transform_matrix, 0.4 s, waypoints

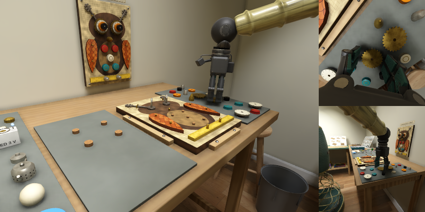R 643 -415 814, 0 0 -100, 50 -86 0, 68. Camera 288 202 1008, 69 -64 -34, -67 -74 3
matrix: 0.865 0.503 -0.001 0.643 0.503 -0.864 0.002 -0.415 0.001 -0.002 -1.000 0.814; gripper: 0.068

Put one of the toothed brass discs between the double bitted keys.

matrix: 0.868 0.497 -0.007 0.643 0.497 -0.868 0.001 -0.416 -0.006 -0.005 -1.000 0.809
